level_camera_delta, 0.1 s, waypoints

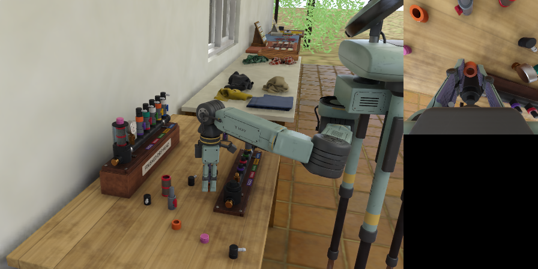R 33 574 1027, -1 100 0, -8 0 100, 26. Base. Camera 1459, 1 36 93, 100 -2 0

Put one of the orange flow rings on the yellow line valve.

R520465539500481499490 B500500500
